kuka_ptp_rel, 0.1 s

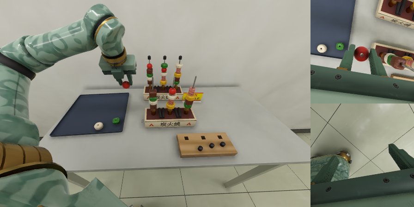R joints 19 63 -43 94 77 -72 44, 368 -434 597, 0 0 -100, 0 -100 0, 110. L joints 122 70 -85 127 -142 131 38, 457 344 1051, 33 22 -92, 53 -85 -1, 32. Torso joints 237. Base. Head 30 42. Camera 183 42 1278, 64 37 -67, 50 -87 0

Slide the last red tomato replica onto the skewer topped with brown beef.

L: PTP_REL {A1 1.20, A2 -4.39, A3 0.38, A4 -1.68, A5 0.25, A6 2.11, A7 1.37}
L: GRIP(27.9)
